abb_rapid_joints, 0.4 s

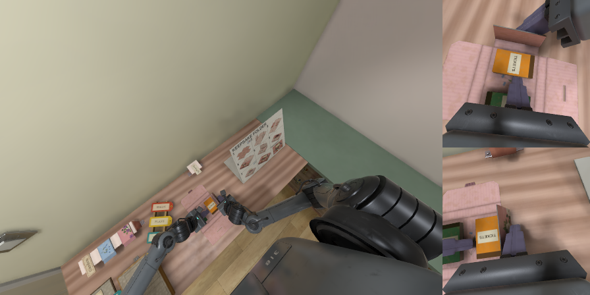R joints -3 29 -73 97 47 -48 -146, 296 -108 23, 58 0 -82, 2 -100 0, 0. L joints 26 32 -81 88 -30 -17 -158, 289 2 19, 1 -58 -82, -100 -1 0, 0. Torso joints 691. Base. Camera 207 -40 923, 33 -29 -90, -65 -76 0
T_ROB_R: MoveAbsJ [-3.0,28.8,-73.4,96.9,46.5,-48.3,-145.8], vmax, fine, tool0;
T_ROB_R: g_MoveTo 0.0;
T_ROB_L: MoveAbsJ [25.6,31.8,-80.8,88.1,-30.3,-17.1,-157.9], vmax, fine, tool0;
T_ROB_L: g_MoveTo 0.0;
Set_torso [690.8];
Set_base [0.0,0.0,0.0];

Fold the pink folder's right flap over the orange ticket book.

T_ROB_R: MoveAbsJ [-2.6,27.6,-74.5,98.1,49.0,-49.8,-148.3], vmax, fine, tool0;
T_ROB_L: MoveAbsJ [25.3,31.1,-81.2,86.5,-29.7,-17.1,-158.5], vmax, fine, tool0;
T_ROB_L: g_MoveTo 0.3;
Set_torso [689.8];
Set_base [0.0,0.1,0.0];
